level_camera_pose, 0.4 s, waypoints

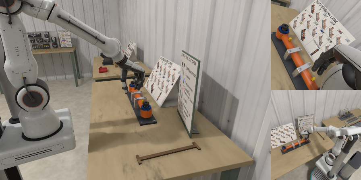R -30 370 924, 1 100 0, 74 -1 67, 61, tips 21 25 177, 33 107 178, 9 108 178, -14 57 94, -31 56 84. Base. Camera 549, -1 38 93, 100 3 0
R493592481501600500574499567061t500500500i500500500m500500500r500500500l500500500 B500500500

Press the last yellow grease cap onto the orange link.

R489591480499600500574501567061
